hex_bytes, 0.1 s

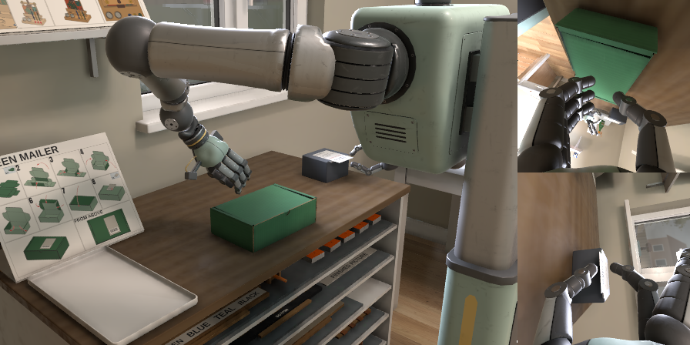R 308 516 1573, -99 8 6, -8 -99 8, 18, tips 0 -19 145, 23 103 129, 0 17 147, -23 102 129. L -63 456 1209, 55 80 24, -70 27 66, 27, tips 0 23 145, 23 -21 146, 0 -21 146, -23 -22 146. Base. Camera 1382, 0 34 94, 100 1 0

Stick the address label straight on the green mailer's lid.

7EF7F281E7F18187D1DB38008008008008008008008008008008008008057FA7FC800800800C99800800800800800800800800800800800800800800800
